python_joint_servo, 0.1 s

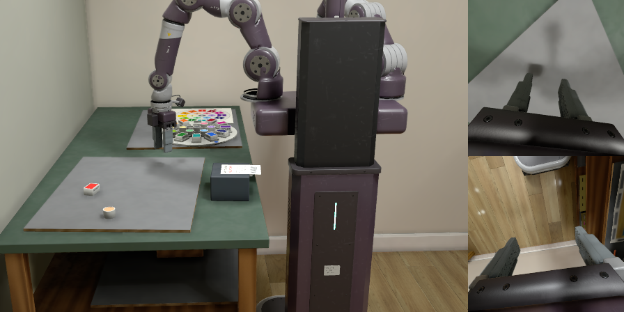R joints -23 41 14 104 0 21 23, 412 -35 77, 0 0 -100, 0 100 0, 94. L joints 80 19 42 102 2 15 47, 118 504 76, 1 1 -100, -78 -62 -1, 45. Torso joints 733. Base. Camera -1643 347 637, 95 -4 -32, -4 -100 0
right.servo_j([-0.409, 0.708, 0.244, 1.819, 0.003, 0.372, 0.406])
right.gripper.move(0.094)
left.servo_j([1.396, 0.339, 0.739, 1.786, 0.039, 0.268, 0.812])
left.gripper.move(0.045)
torso.move(0.733)
base.move(0.000, 0.000, 0.000)

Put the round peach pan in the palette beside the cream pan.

right.servo_j([-0.409, 0.708, 0.244, 1.819, 0.001, 0.372, 0.408])
left.servo_j([1.551, 0.358, 0.726, 1.759, -0.043, 0.276, 0.784])
